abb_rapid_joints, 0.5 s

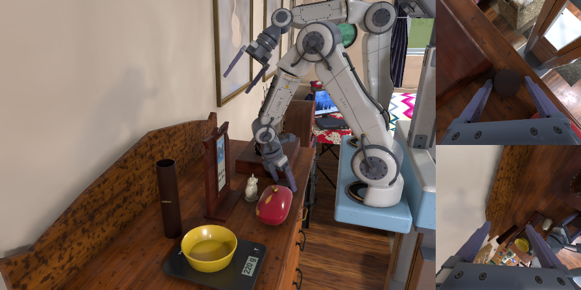R joints -14 -2 98 24 48 -107, 720 0 358, 49 43 -75, -76 -21 -62, 80. L joints -12 24 133 38 39 34, 540 36 20, -24 -35 -91, -83 56 0, 73. Torso joints 918. Camera 388 981 554, 36 -85 -38, -93 -37 -4
T_ROB_R: MoveAbsJ [-14.5,-1.8,98.4,23.5,47.8,-107.4], vmax, fine, tool0;
T_ROB_R: g_MoveTo 79.8;
T_ROB_L: MoveAbsJ [-11.6,24.4,132.7,38.4,39.1,33.9], vmax, fine, tool0;
T_ROB_L: g_MoveTo 72.6;
Set_torso [918.1];

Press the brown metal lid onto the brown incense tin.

T_ROB_L: MoveAbsJ [-11.5,24.7,132.6,38.5,39.1,33.7], vmax, fine, tool0;
T_ROB_L: g_MoveTo 48.6;
